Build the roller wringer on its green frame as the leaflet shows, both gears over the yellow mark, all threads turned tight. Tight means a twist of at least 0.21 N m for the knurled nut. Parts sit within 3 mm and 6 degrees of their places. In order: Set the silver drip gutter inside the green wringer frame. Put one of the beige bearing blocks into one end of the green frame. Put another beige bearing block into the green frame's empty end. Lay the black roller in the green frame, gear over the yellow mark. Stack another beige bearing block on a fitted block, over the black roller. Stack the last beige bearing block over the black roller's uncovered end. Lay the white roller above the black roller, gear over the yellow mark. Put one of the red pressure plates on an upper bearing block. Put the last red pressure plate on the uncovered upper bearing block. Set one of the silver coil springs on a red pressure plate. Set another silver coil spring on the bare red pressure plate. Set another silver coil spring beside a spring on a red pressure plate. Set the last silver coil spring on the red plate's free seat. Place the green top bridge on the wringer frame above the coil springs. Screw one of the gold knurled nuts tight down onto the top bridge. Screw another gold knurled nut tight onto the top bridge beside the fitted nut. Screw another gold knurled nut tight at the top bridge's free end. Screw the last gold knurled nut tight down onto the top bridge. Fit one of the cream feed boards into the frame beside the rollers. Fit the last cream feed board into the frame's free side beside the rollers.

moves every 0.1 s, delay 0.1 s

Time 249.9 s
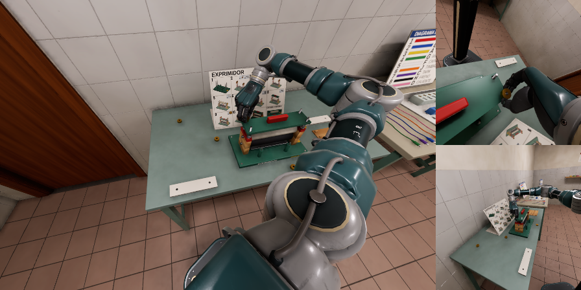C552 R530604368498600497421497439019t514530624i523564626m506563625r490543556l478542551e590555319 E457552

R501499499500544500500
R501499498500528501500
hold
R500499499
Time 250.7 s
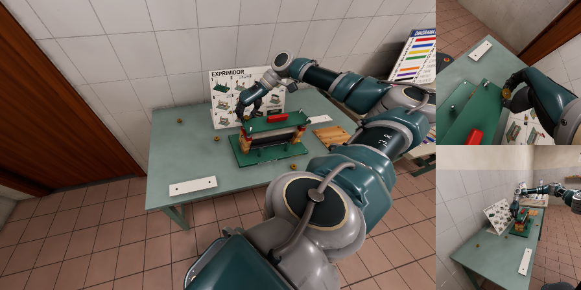C552 R529604368498600499403497476020t513527625i523563625m506562625r490543556l478542551e597552310 E457552

R484504482502493498500t501501499i500503500m500503500
R483502486501493499500t502504499i500505501m500504501
R483501494500493500500t501507499i500504500m500504500
R483500501500493500500t498506499i500506500m500506500r500499501l500499501
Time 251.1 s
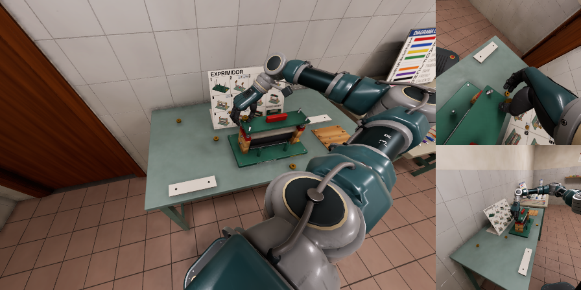C552 R523605363500600501406500466032t520520625i523567625m506566626r490543556l478542551e596552312 E457552

R486500507500493501500t495506499i500504500r500498504
R491500511500493501500t491506499r500499503l501498505
R497500514501493501500t489504499i501500500r500499507l501499503
R504501514501493500500t487497500r500499505l501499506
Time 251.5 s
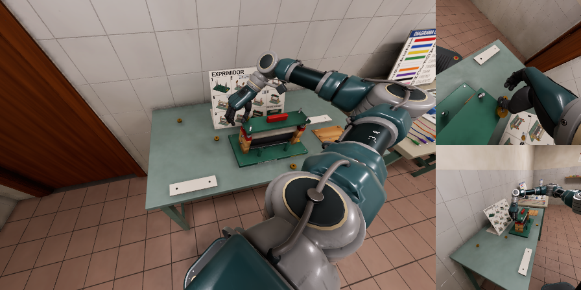C552 R521604366499600501409500458024t519532623i523571625m506571625r490541560l478540554e593554317 E457552

R512501510500493500500t490492500r500500504
R516501504500494500500t494489501r500500502l501499504
R516500497500494500500t499489501r500500502l500500502
R512499490500493500500t502492501
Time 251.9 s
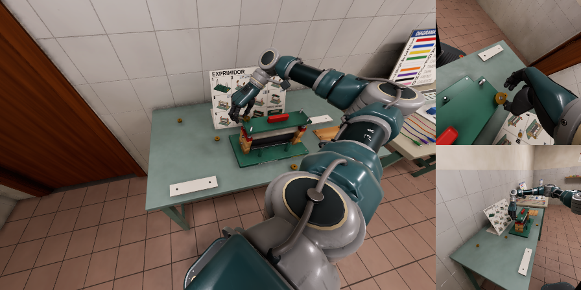C552 R526605368499600501413500450032t508523623i524570625m506571625r490541565l479539559e592554316 E457552

R506499487500493499500t504496501l500500501
R502499485500494499500t505499501
R497499485500494500500t506502501
R492499486500494500500t507506501
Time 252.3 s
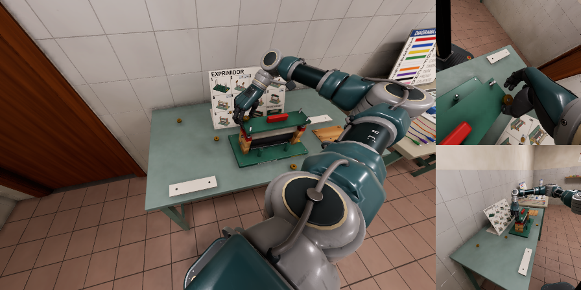C552 R528605363500600501418500442042t510513625i524570625m506571625r490540566l478539560e593553315 E457552

R488499490500494500500t507510500
R485500494500494500500t504514499
R485500501500493500500t499516499
R488499507500493501500t495514498
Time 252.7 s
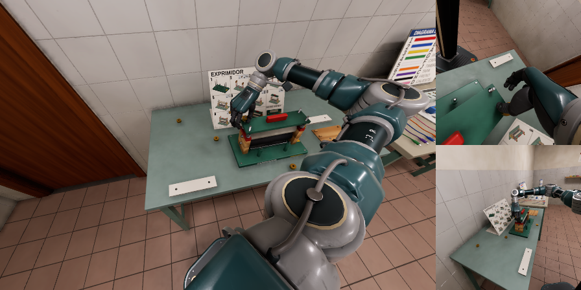C552 R523605361501600501424501435036t525519625i524570625m506571625r490540566l478539560e591554318 E457552

R493499512500493501500t493511499
R499500514500493500500t491503499
R506501513500494500500t489496500
R512502509500494500500t490491501
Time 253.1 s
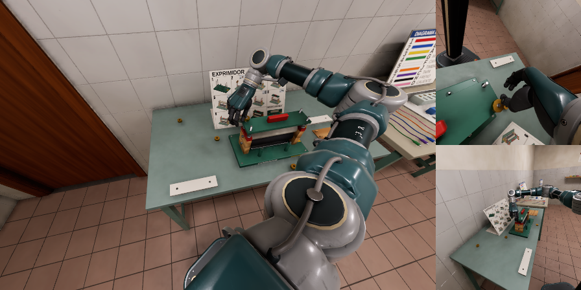C552 R523604366499600500430500428017t517538621i524570625m506571625r490540566l478539560e588555322 E457552

R516502503501494500500t492486503
R516501497501494500500t498483503
R514500491500494499500t502484503
R510500486499494499500t507489502
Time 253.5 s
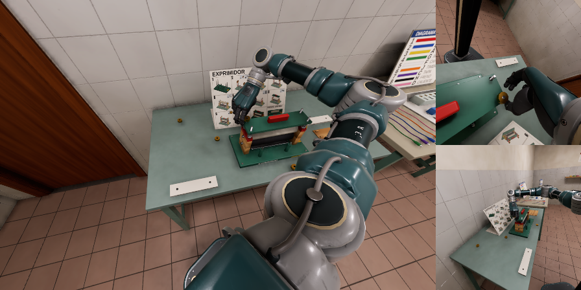C552 R528605365499600501438501422034t503521623i524570625m506571625r490540566l478539560e588555321 E457552

R504499484500494500500t510496502
R497499484500494500500t512502501
R491499487500494500500t511507501
R487500491500494500500t507512500
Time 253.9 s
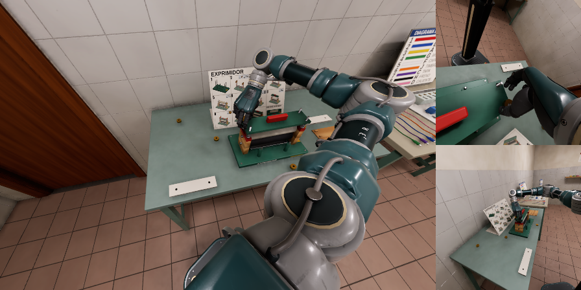C552 R528605360500600501445501417046t517510625i524570625m506571625r490540566l478539560e589555320 E457552

R486500497500493500500t502515499
R486499502500493500500t497515498
R490499508500493500500t495513498e487501512
R492499513500494501500t490510499e487500513
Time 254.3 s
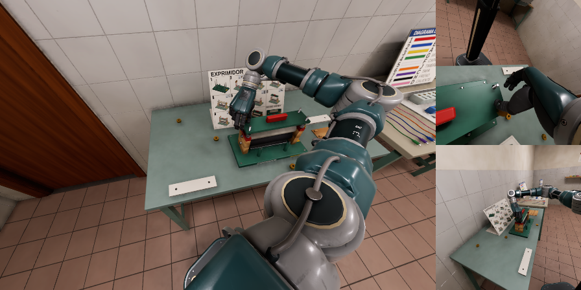C552 R524605361500600501453501411024t530531622i524570625m506571625r490540566l478539560e585557324 E457552

R496500520500496501500t487502500e486502513
R501501524t486493502e487503512
R512502517t485485504
R522501507t488480504
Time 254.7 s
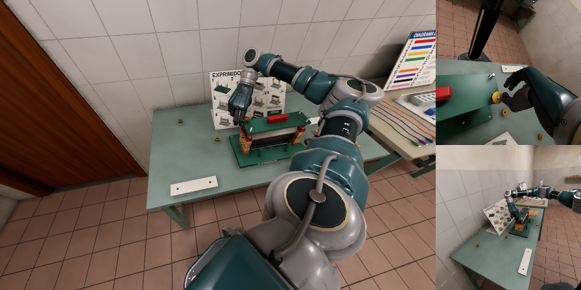C552 R527606368499600500456500410025t512531623i524570625m506571625r490540566l478539560e582557327 E457552

R518499499t493484502
Rt501493501
Rt506499501
Rt507503501
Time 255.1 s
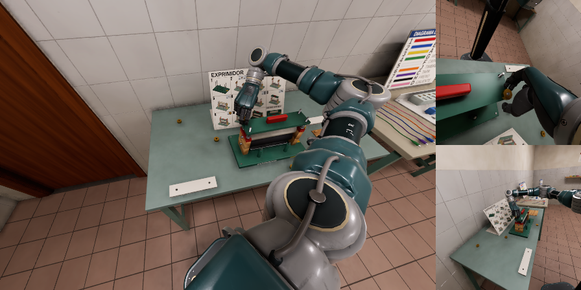C552 R530605368499600501456500410034t512521624i524570625m506571625r490540566l478539560e583556326 E457552

Rt504503500
hold
R501500493
R501501485500500499500
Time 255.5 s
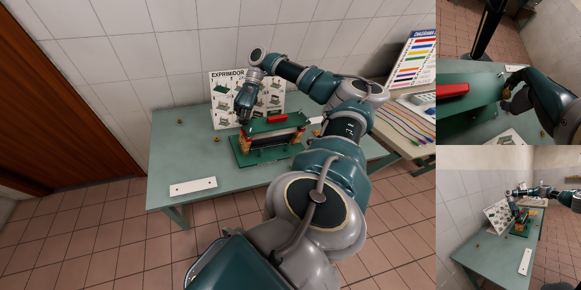C552 R530605367499600501456500410032t515523624i524570625m506571625r490540566l478539560e584556325 E457552

R501501480
R499500481
R494500483t502508499
R488500487t501511499
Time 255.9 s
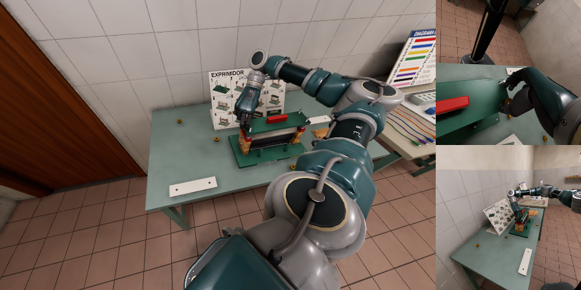C552 R529606360501600501455501411040t519516625i524570625m506571625r490540566l478539560e587555322 E457552

R484500493t498513499
R483500500t495510499
R485500506t491509499
R491500512t489503499
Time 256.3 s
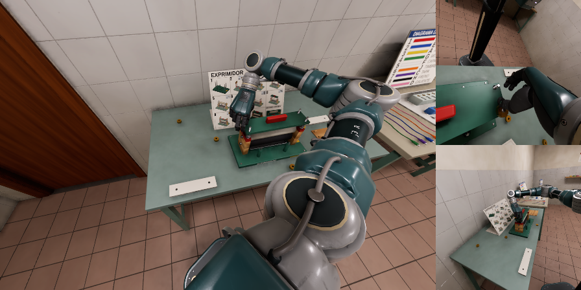C552 R524606360501600500455501411024t520532623i524570625m506571625r490540566l478539560e585556324 E457552

R498500515t490497500
R505501514t493493501
R511500510t496489501
R514500504t500488502
